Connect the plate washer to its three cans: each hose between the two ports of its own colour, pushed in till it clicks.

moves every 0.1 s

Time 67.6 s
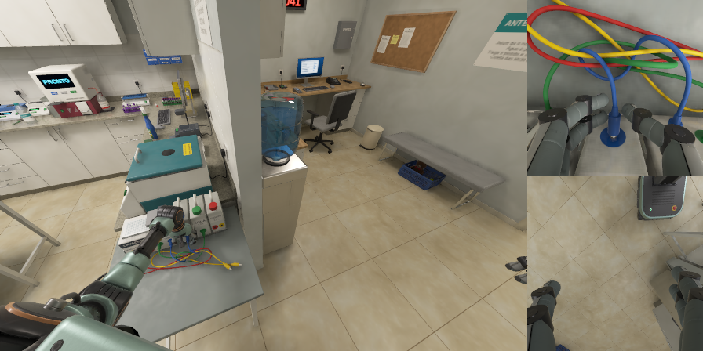C540 R640589278500600500403500525126t500425646i512574647m488574647e638550201 L409696357497600509407500464014t500516645i512485647m488485647e407622274 E515540

Lt500495500i500505500m500505500
Lt500495500i500505500m500505500
Lt500501500i500505500m500501500
Lt500501500i500505500m500500499
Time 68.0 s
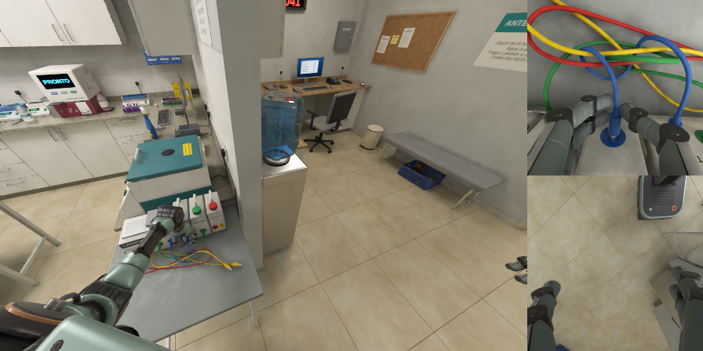C540 R640589278500600500403500525126t500425646i512574647m488574647e638550201 L409696357497600509407500464007t500513646i512490647m488487647e407622274 E515540

Li500505500
Lt500492497i500505498m500507497
Lt500479490i500513493m500517493
Lt500478489i500514492m500518493
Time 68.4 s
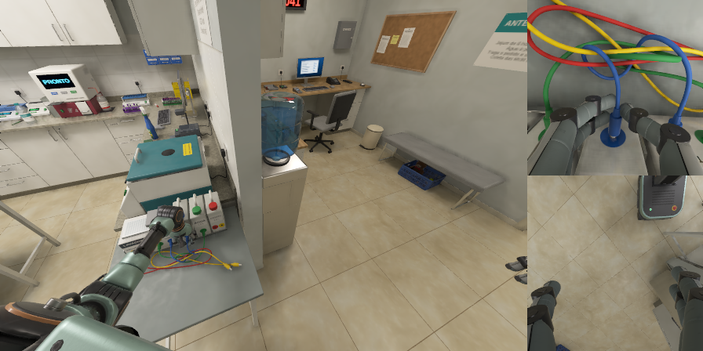C540 R640589278500600500403500525126t500425646i512574647m488574647e638550201 L409696357497600509407500464004t500512645i512494646m488488646e407622274 E515540

L500499499499500500500t500481491i500512494m500516494
L499497500495500498500t500481490m500516493
L499496500492500497500i500512494m500517493
L498497503494500497500t500480489
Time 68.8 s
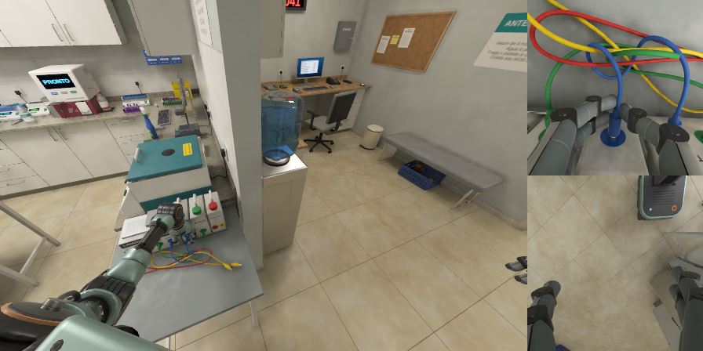C540 R640589278500600500403500525126t500425646i512574647m488574647e638550201 L409696357499600502407500464002t500511645i512495645m488489646e409621277 E515540

L497498505t500479489i500513493m500518492
L496498507t500477487i500515492m500520491
L495498510t500474484i500518490m500523489
L494499512t500470481i500520488m500526487
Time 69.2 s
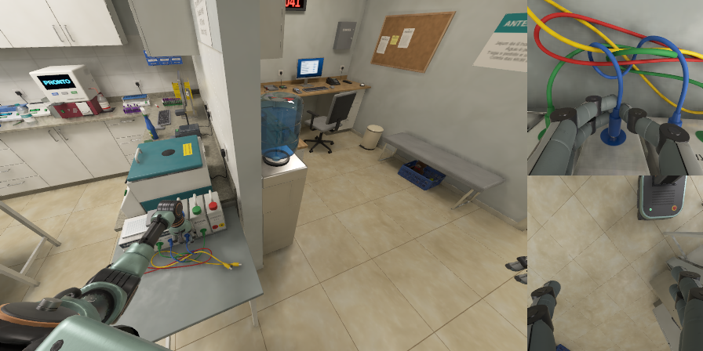C540 R640589278500600500403500525126t500425646i512574647m488574647e637550202 L408696358501600499407500464001t500511644i512496645m488489646e410621282 E515540

L494499514t500468478i500523486m500528485
L493498516502500501500t500465475i500525484m500531482
L492498518
L492497518m500531483
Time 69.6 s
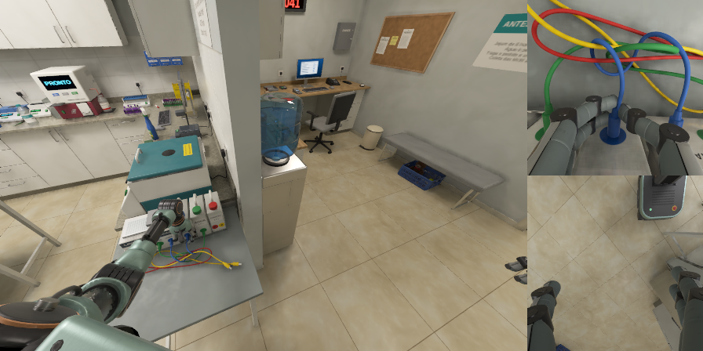C540 R640590278500600500403500525126t500425646i512574647m488574647e637550203 L407696360501600498407500464000t500510644i512496644m488489646e411620285 E515540

Lt500466476
L495495511
L497495506
L498495501
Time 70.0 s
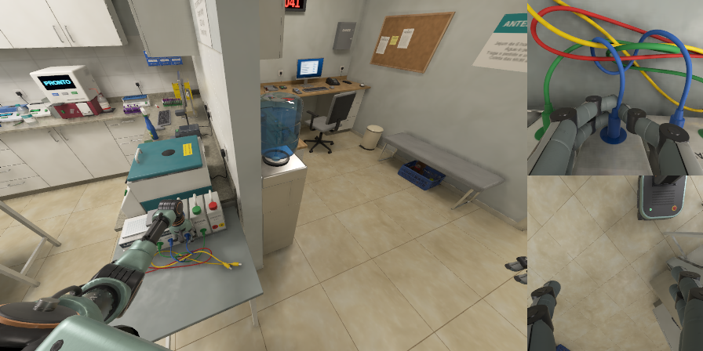C540 R640589278500600500403500525126t500425646i512574647m488574647e637550202 L408696360500600499407500464000t500510644i512496644m488489646e411620284 E515540

L500496498
L500496498
L500496498
hold
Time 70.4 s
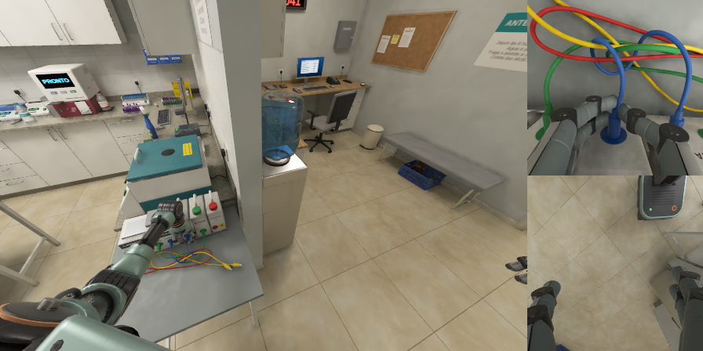C540 R640589278500600500403500525126t500425646i512574647m488574647e638550200 L409696358500600500407500464000t500510644i512496644m488489646e410621279 E515540

hold
hold
hold
L500498500i500525485
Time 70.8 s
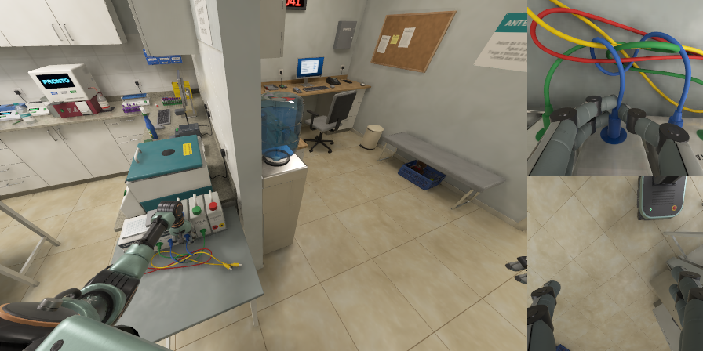C540 R640589278500600500403500525126t500425646i512574647m488574647e638550201 L409696358500600500407500464000t500510644i512496644m488489646e410621279 E515540

L500499501t500472482i500519489m500525487
L500499501t500490494i500502497m500509495
Lt500507501i500488502m500495500
Lt500511501i500485502m500492500
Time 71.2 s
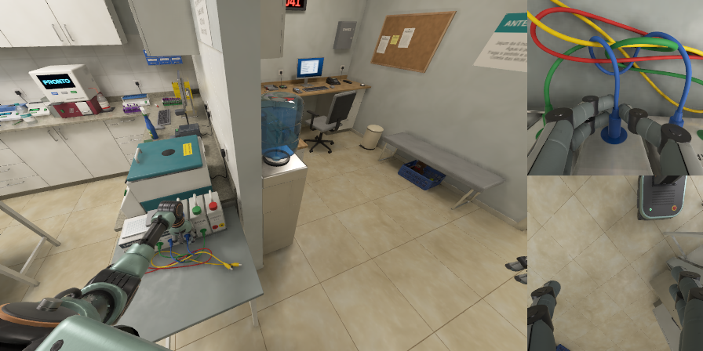C540 R640589278500600500403500525126t500425646i512574647m488574647e638550201 L409696358500600500407500464007t500513644i512490645m488487646e410621280 E515540

Lt500512502i500485502m500491501
Lt500510502i500491501
L499499497t500505501
L501491494t500501500m500498500
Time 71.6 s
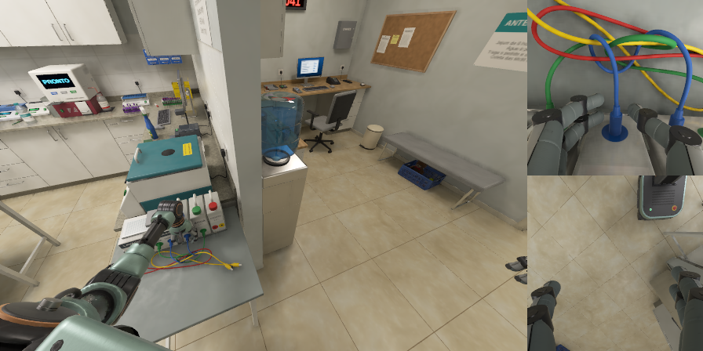C540 R640589278500600500403500525126t500425646i512574647m488574647e638550201 L409696358500600500407500464027t500524646i512479647m488479647e410621280 E515540

L502482492
L504478491500495500500
L507481491500487500500
L512488491500475500500
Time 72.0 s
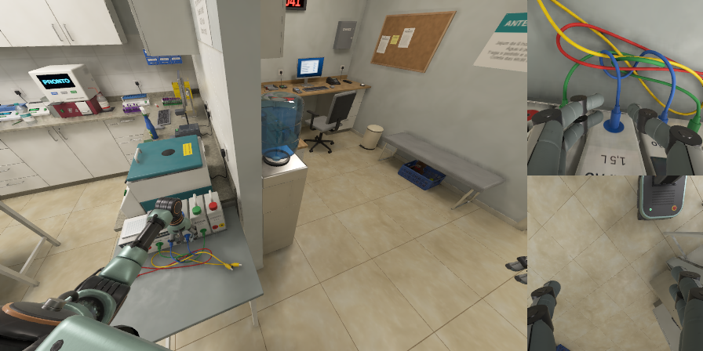C540 R640589278500600500403500525126t500425646i512574647m488574647e638550201 L411688355500600501412500452027t500523645i512479647m488479647e406621276 E515540

L516496491500464500500
L519499491500456500500
L519499491500453500500
L519499491500453500500
